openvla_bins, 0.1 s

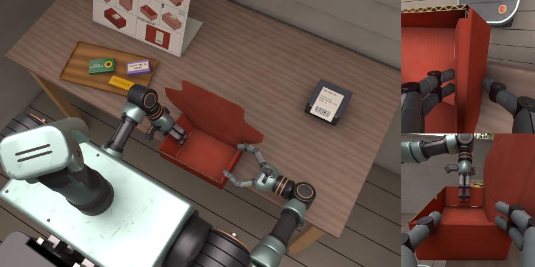R 108 87 1228, -84 -45 31, 52 -83 22, 78, tips 0 -48 145, 12 47 146, -12 47 147. L -88 16 1336, 37 54 76, -78 -25 57, 36, tips 0 27 144, 12 -26 145, -12 -26 145. Base. Camera 2030, -6 -41 -91

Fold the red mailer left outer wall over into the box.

128 128 128 128 128 128 149 128 128 128 128 128 128 128 128 128 127 127 129 128 128 129 0 128 127 128 128 130 128 128 129 128 128 128 128
